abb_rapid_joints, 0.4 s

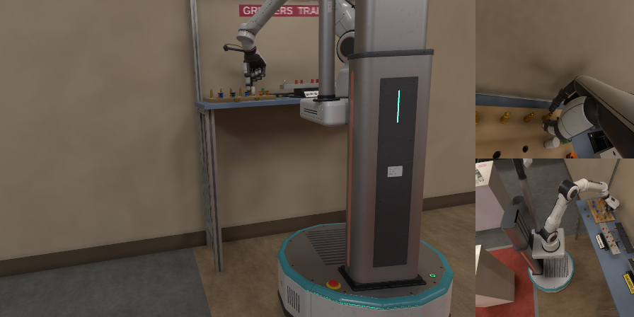R joints -38 27 94 -62 55 74, 648 322 911, 4 -1 -100, 94 -35 4, 8, tips 30 43 178, 30 88 178, 8 57 91, -14 53 83, -30 53 78. Torso joints 456. Base. Camera -1203 552 934, 97 -7 -21, -9 -100 -5
MoveAbsJ [-38.3,26.8,94.1,-62.1,55.1,73.9], vmax, fine, tool0;
g_MoveTo 7.9;
Set_thumb [30.2,43.0,177.6];
Set_index [29.6,87.7,177.8];
Set_middle [7.6,56.7,90.8];
Set_ring [-13.6,53.4,83.4];
Set_little [-30.0,53.2,77.8];
Set_torso [456.4];
Set_base [0.0,0.0,0.0];

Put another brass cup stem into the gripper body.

MoveAbsJ [-38.2,27.2,94.5,-62.6,54.3,75.1], vmax, fine, tool0;
g_MoveTo 8.1;
Set_thumb [31.0,42.4,177.6];
Set_index [29.9,88.0,177.7];
Set_middle [7.6,56.7,90.7];
Set_ring [-14.4,52.6,84.3];
Set_little [-29.1,52.8,78.1];
